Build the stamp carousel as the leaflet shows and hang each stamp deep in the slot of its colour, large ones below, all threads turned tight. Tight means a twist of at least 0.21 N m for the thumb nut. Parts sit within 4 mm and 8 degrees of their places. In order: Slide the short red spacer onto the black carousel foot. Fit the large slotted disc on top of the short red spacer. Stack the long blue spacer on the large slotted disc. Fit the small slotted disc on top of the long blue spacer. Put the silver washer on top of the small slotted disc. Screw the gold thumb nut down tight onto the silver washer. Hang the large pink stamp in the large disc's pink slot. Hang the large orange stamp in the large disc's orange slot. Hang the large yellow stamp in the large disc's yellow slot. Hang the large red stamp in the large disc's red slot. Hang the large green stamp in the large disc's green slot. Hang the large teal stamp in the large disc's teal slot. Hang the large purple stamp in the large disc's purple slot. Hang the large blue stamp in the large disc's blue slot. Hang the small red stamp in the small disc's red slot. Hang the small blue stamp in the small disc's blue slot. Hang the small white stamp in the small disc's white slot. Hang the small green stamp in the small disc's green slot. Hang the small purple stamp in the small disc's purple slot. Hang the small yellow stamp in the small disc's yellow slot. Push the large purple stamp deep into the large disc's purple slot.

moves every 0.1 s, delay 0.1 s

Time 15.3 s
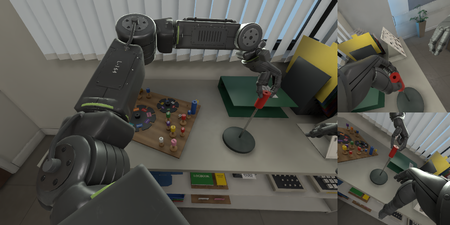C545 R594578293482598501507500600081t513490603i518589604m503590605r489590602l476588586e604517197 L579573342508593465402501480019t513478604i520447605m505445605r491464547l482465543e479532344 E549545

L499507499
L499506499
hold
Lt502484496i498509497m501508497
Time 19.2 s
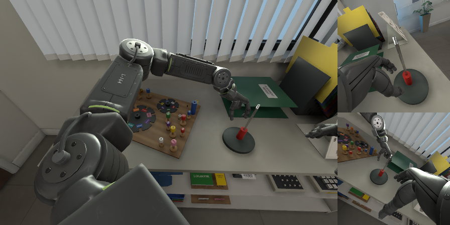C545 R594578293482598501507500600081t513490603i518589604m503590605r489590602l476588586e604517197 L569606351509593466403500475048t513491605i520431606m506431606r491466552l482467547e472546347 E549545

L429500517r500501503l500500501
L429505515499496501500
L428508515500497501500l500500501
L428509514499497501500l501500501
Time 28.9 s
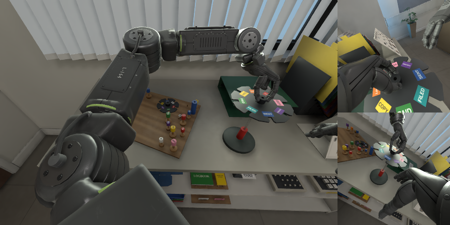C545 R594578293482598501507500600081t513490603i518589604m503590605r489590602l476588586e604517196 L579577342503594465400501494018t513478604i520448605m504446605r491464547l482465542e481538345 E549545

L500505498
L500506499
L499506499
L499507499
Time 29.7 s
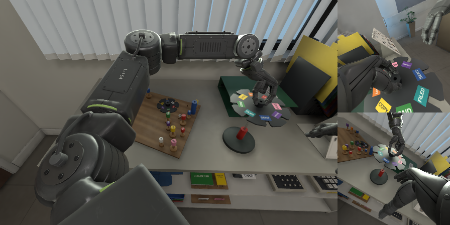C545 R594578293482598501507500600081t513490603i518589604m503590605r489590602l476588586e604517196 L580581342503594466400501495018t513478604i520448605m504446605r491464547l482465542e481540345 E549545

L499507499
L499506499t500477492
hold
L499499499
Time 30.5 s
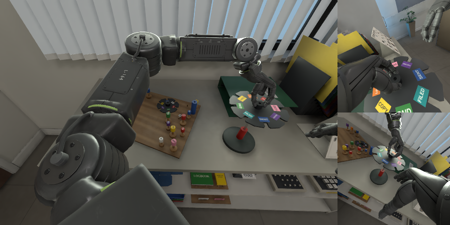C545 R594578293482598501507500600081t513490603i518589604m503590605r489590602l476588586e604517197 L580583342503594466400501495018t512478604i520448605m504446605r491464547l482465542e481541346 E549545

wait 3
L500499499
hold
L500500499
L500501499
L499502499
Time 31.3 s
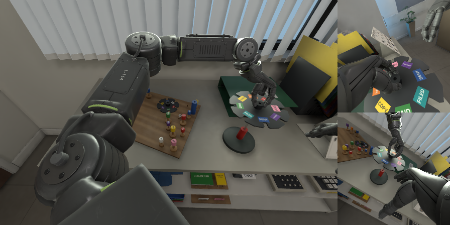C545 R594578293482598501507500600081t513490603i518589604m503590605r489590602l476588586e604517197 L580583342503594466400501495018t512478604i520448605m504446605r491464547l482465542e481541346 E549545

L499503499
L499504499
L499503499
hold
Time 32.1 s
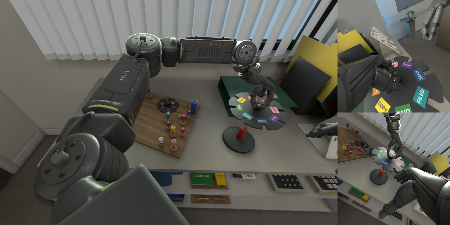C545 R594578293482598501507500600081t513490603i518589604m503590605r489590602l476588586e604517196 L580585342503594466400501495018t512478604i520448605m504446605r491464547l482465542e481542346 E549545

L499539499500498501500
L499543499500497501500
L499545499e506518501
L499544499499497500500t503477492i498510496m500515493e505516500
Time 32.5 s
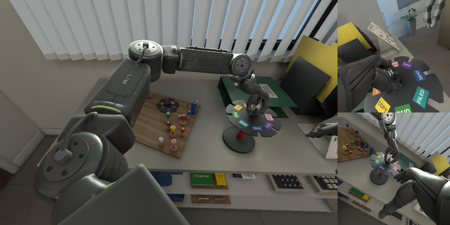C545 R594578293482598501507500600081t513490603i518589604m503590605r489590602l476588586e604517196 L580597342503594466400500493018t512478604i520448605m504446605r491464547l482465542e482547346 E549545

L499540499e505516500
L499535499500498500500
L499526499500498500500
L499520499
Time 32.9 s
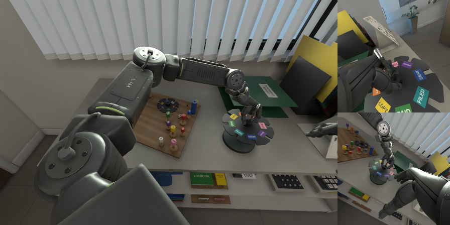C545 R594578293482598501507500600081t513490603i518589604m503590605r489590602l476588586e604517196 L580609342503594466400500491018t512479604i520449605m505447605r491464547l482465542e483551346 E549545

L499513499
L499508499
hold
hold
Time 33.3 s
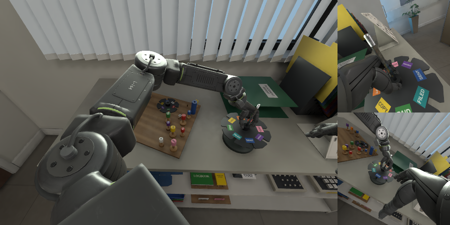C545 R594578293482598501507500600081t513490603i518589604m503590605r489590602l476588586e604517196 L580614342504594465401500490018t512479604i520449605m505447605r491464547l482465542e483554346 E549545

hold
hold
Lt501488497i499505499m500507497
Lt500501500i500501500m500501500
L499498499i500499500m500499500
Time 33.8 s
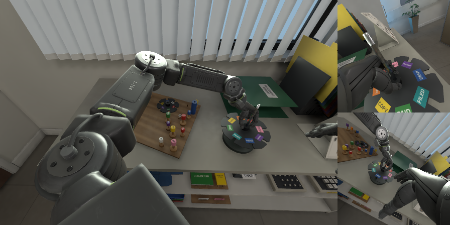C545 R594578293482598501507500600081t513490603i518589604m503590605r489590602l476588586e604517196 L580614342504594466401500490019t512479604i520448605m505446605r491464547l482465542e483554346 E549545

Lt500501500i500499500m500499500
L499497499t500501500i500498500m500498500
L499496500t500502500i500497500m500498500
L498488504500499500500t500507500i500490500m500491500r500501503l500501503
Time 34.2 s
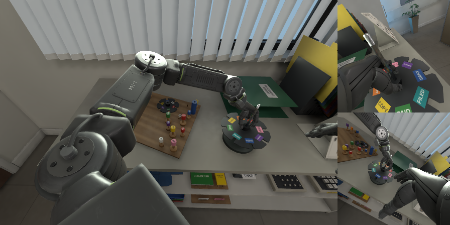C545 R594578293482598501507500600081t513490603i518589604m503590605r489590602l476588586e604517196 L580614342504594466401500490024t512481605i521446606m505444605r491464547l482465542e483554346 E549545

L494482510500498500500t501511500i500485500m500487500
L482481521t501508500r500501506l501502505
L468486531499498500500r500501504l500501502
L457492538499498500500r500500503l501502503e466503504
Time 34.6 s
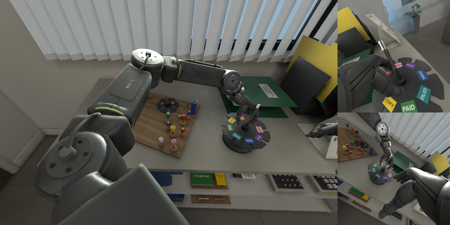C545 R594578293482598501507500600081t513490603i518589604m503590605r489590602l476588586e604517197 L577609346504594466401500488046t513491605i521432606m505431605r491465551l482466546e481553347 E549545

L451497542499497500500i499499500r500500502l501501502e462504503
L449499543l501501502e464504502
L448501543499497500500r500500502e466506500
L448501542l500500501e469506499
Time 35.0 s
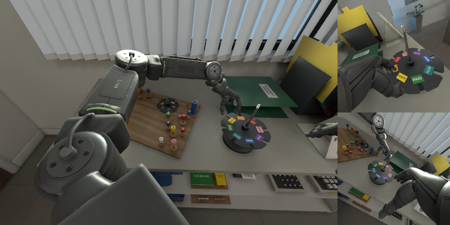C545 R594578293482598501507500600081t513490603i518589604m503590605r489590602l476588586e604517196 L563608359505593465401500485048t513491605i520430606m505430605r491466554l482468549e470554348 E549545

L448501542499498500500e471506498
L448501542499498500500r500501501e476506498
L449502542499497500500e480506498
L454502538e485505498
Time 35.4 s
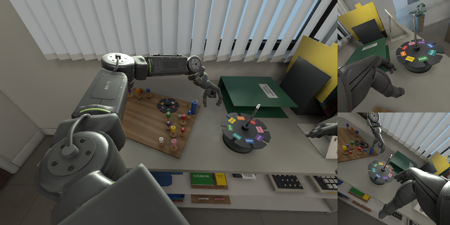C545 R594578293482598501507500600081t513490603i518589604m503590605r489590602l476588586e604517196 L547609373507593464402500483048t513491605i520430606m505430605r491466556l482468550e460556347 E549545

L460502532
L468502525500499500500
L476503518500499500500
L484503512
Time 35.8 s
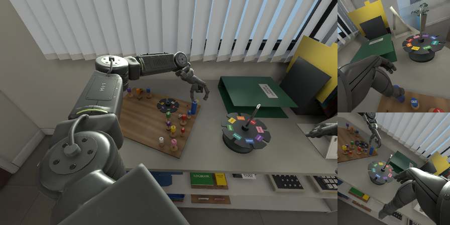C545 R594578293482598501507500600081t513490603i518589604m503590605r489590602l476588586e604517196 L535610383508593463402500481048t513491605i520430606m505430605r491467556l482468550e455557347 E549545

L491503506
hold
hold
hold
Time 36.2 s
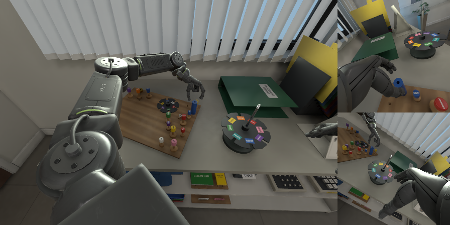C545 R594578293482598501507500600081t513490603i518589604m503590605r489590602l476588586e604517196 L532611385508593463402500480048t513491605i520430606m505430605r491467556l482468550e454558347 E549545

hold
L500499499
L500501499t500497500i500502500m500503500
L500508499t500495500i500504500m500505500
L500516499i500504500m500505500
L499520499t500496500i500505500m500505500
L499520499t500496500i500505500m500505500
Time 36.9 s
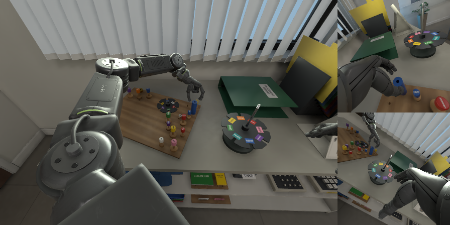C545 R594578293482598501507500600081t513490603i518589604m503590605r489590602l476588586e604517197 L532613385508593463402500480041t513487605i520434606m505435605r491467556l482468550e455559347 E549545

L499515499t500496500i500505500m500505500
L500510498t500496500i500506500m500505500
Lt500496500i500506500m500505500
Lt500496500i500506500m500505500
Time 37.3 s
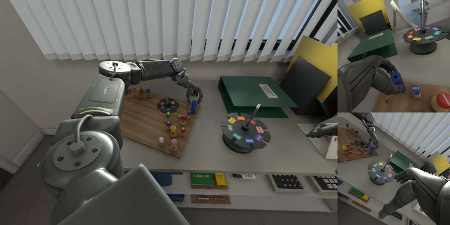C545 R594578293482598501507500600081t513490603i518589604m503590605r489590602l476588586e604517196 L532619386508593463402500480029t513483605i520441606m505441605r491467556l482468550e456561347 E549545

Lt499495500i500506500m500506500
Lt499495500i500506500m500506500
Lt500497499i500502499m500502499
Lt501490497i500504498m500503497r500499498l500499499
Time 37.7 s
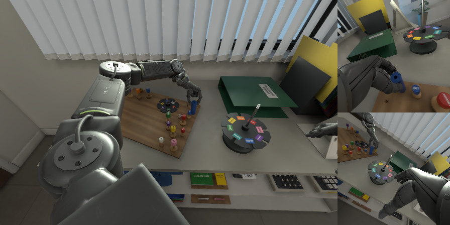C545 R594578293482598501507500600081t513490603i518589604m503590605r489590602l476588586e604517197 L532619385508593463402500480022t513480605i520446606m505446606r491467556l482468550e456561347 E549545

Lt502483495i499506497m500506496r500500497l501500498
L500499499t502482495i499508498m500507497
L500497499r500500498l501499498
L500487499i499509498m499508497r500500498l501500498
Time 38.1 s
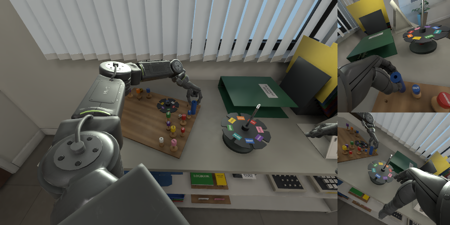C545 R594578293482598501507501600081t513490603i518589604m503590605r489590602l476588586e604517196 L532619385508593463402500480021t513479604i520446605m505445605r491466553l482468548e456562347 E549545

L501475498t502485496r500500498
L505463494r500500498l500500498e497484501
L511456488
L520453479m500508497r500500498l500500498
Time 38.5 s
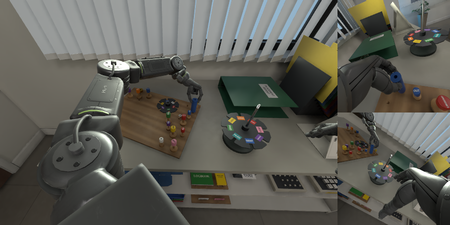C545 R594578293482598501507501600081t513490603i518589604m503590605r489590602l476588586e604517196 L532614385508593463402500480020t513479604i520446606m505445605r492466551l483467546e455559347 E549545

L529452471
L536452466i498509497r500499498l500499499
L539452463
L541453462500500500500e516479501
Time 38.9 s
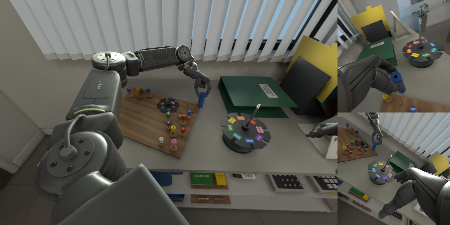C545 R594578293482598501507501600081t513490603i518589604m503590605r489590602l476588586e604517196 L540600378508593463402500480020t513479604i520446606m505446605r492466549l482467544e454553347 E549545

L541453461e520477501
L541453461r500499499l500499499
L541453461
L541454461
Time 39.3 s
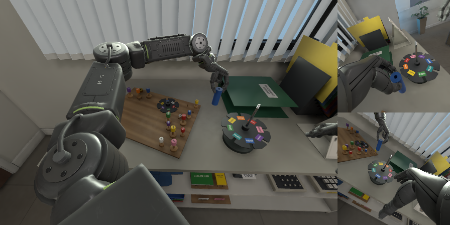C545 R594578293482598501507501600081t513490603i518589604m503590605r489590602l476588586e604517196 L552586367507593463402500480020t513479604i520446605m505446605r492465548l482466543e459547347 E549545

L541454461
L541455460e535475496
L540456461e535475494
L538462463e534475492
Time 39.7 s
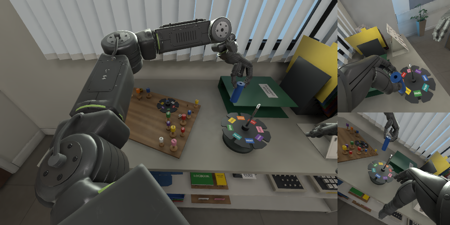C545 R594578293482598501507501600081t513490603i518589604m503590605r489590602l476588586e604517196 L565572356507593463402500480020t513479604i520446605m505446605r492465548l482465543e468540346 E549545

L534471467e531481492
L526485474
L519496481
L511503488
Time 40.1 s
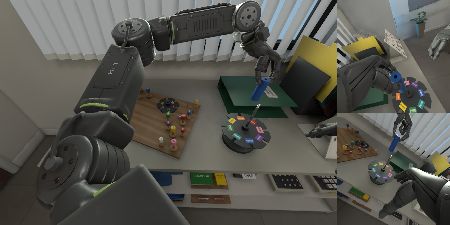C545 R594578293482598501507500600081t513490603i518589604m503590605r489590602l476588586e604517197 L576562346507593463402500480020t513479604i520446605m505446605r492465548l482465543e477533344 E549545

L505505494
L502504497
hold
Lt500484495r500499499
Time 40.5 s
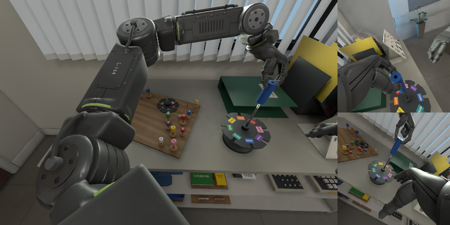C545 R594578293482598501507500600081t513490603i518589604m503590605r489590602l476588586e604517197 L579563343507593463402500480020t513479604i520446605m505446605r492465548l482465543e480533344 E549545

hold
hold
L499500499
L499503500
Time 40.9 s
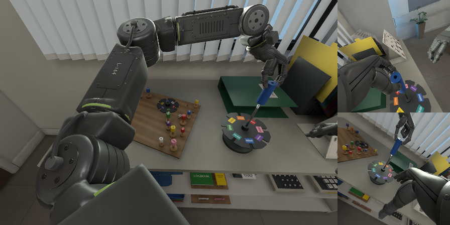C545 R594578293482598501507500600081t513490603i518589604m503590605r489590602l476588586e604517197 L579563343507593463402500480020t512479604i520446605m505446605r492464547l482465543e480534344 E549545

L500505500
L500506500
L500507499
L499507499t502484496
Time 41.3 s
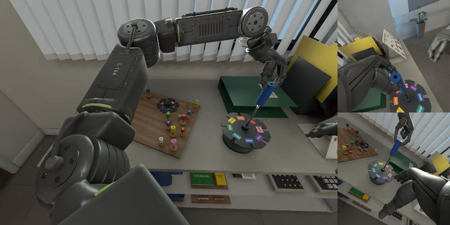C545 R594578293482598501507500600081t513490603i518589604m503590605r489590602l476588586e604517197 L580565343507593463402500480020t512479604i520446605m505446605r492464547l482465543e480534344 E549545

L499507499
L499507499
L499507499
L499507499
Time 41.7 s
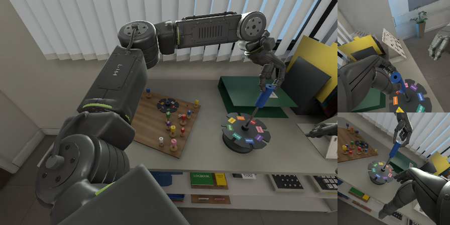C545 R594578293482598501507500600081t513490603i518589604m503590605r489590602l476588586e604517197 L580568343508593463402500480020t512479604i520446605m505446605r492464547l482465543e479536345 E549545

L499507499
L499507499
L499507499
hold
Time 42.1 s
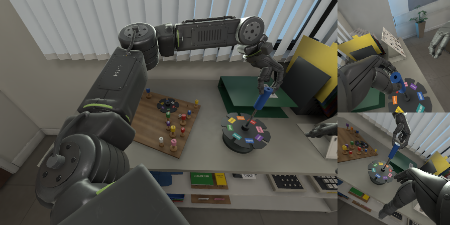C545 R594578293482598501507500600081t513490603i518589604m503590605r489590602l476588586e604517197 L579570343507593463402500480020t512479604i520446605m505446605r492464547l482465543e479536345 E549545

hold
hold
Lt503484495
hold
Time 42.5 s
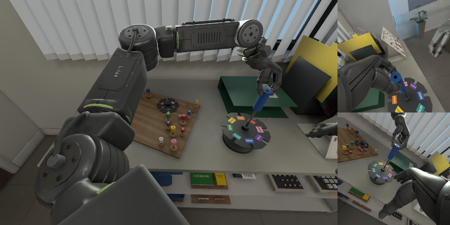C545 R594578293482598501507500600081t513490603i518589604m503590605r489590602l476588586e604517197 L579571343508593463402500480020t512479604i520446605m505446605r492464547l482465543e479537345 E549545

hold
L500506498500500501500
L500513498
L499525498
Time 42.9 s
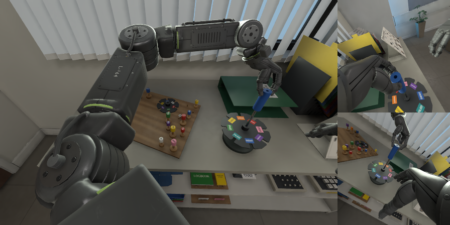C545 R594578293482598501507500600081t513490603i518589604m503590605r489590602l476588586e604517197 L579571343507593463402500480020t513479604i520446605m505446605r492464547l482465543e479537345 E549545

L499533499e502510502
L499539499e502515503
L499541499e501514502
L499538499e502515502
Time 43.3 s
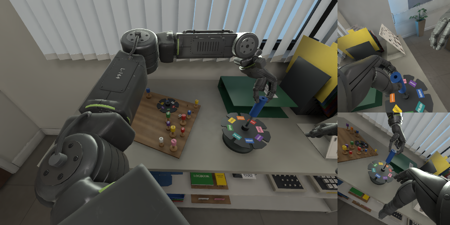C545 R594578293482598501507500600081t513490603i518589604m503590605r489590602l476588586e604517197 L580581343507593463402499480020t513479604i520446605m505446605r492464547l482465543e479540346 E549545

L499533499e504515502
L499526498
L499520498
L499513498
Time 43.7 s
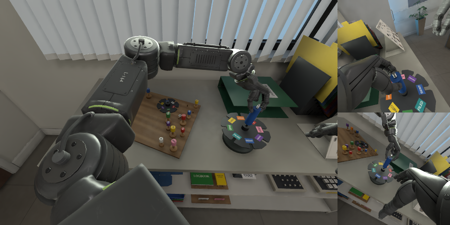C545 R594578293482598501507500600081t513490603i518589604m503590605r489590602l476588586e604517196 L580592343507593463402499480020t513479604i520446605m505446605r492464547l482465543e479545346 E549545

L499508499
hold
hold
hold
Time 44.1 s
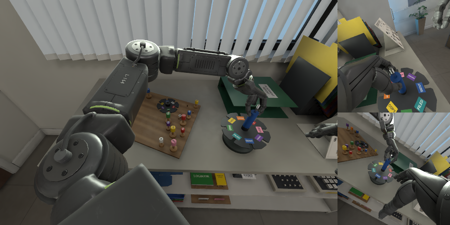C545 R594578293482598501507500600081t513490603i518589604m503590605r489590602l476588586e604517197 L579596343507593463402499480020t513479604i520446605m505446605r492464547l482465543e480547347 E549545

hold
Lt501492499i499505499m500504499
L499498499t500499500i500501500m500501500
Lt500501500i500499500m500499500
L499496500t500501500i500498500m500498500
L497489508501501500500t500502500i500498500m500497500
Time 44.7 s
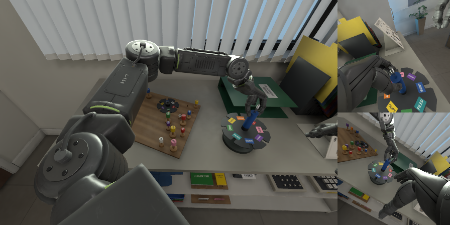C545 R594578293482598501507500600081t513490603i518589604m503590605r489590602l476588586e604517197 L579596343507593463402499480023t513480604i520445606m505445605r492464547l482465543e480547347 E549545

L495481519502501500500t500503500i500497500m500497500
L491472532503502501500t500508500i500491500m500491500r500502502l500500502
L486467542504502501500t500510500i500488500m500488500r500503503l500501503
L474475545504502500500t500507500r500502505l500502505e490496501
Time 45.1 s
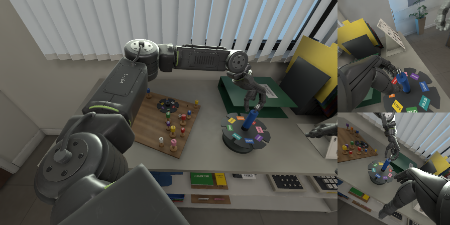C545 R594578293482598501507500600081t513490603i518589604m503590605r489590602l476588586e604517197 L578591348506593464402499481031t513484604i520440606m505440605r492464547l482465543e479546347 E549545

L461489545504502500500e477500502
L450506541504502500500r500500503l500500503
L445517537504502501500l501500501
L443524533503502501500r500500502l501500501
